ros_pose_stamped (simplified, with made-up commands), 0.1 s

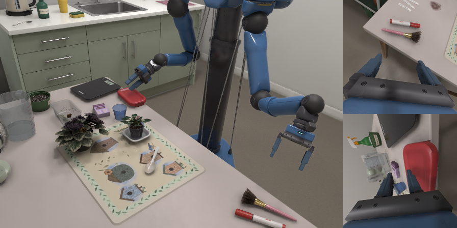R 391 -290 76, 82 -29 -48, -46 16 -88, 38. L 518 575 109, 62 -3 -78, 9 -99 11, 94. Camera 1389 632 760, -71 -46 -54, -57 82 5
right_pose: {position: {x: 0.3908, y: -0.2902, z: 0.0763}, orientation: {x: -0.497, y: 0.703, z: -0.416, w: 0.292}}
right_gripper: {position: 0.0377}
left_pose: {position: {x: 0.5185, y: 0.5750, z: 0.1086}, orientation: {x: 0.942, y: 0.062, z: 0.328, w: 0.038}}
left_gripper: {position: 0.0940}

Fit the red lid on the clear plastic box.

right_pose: {position: {x: 0.3556, y: -0.2846, z: 0.0746}, orientation: {x: -0.476, y: 0.673, z: -0.463, w: 0.326}}
left_pose: {position: {x: 0.5189, y: 0.5748, z: 0.1084}, orientation: {x: 0.942, y: 0.062, z: 0.328, w: 0.038}}
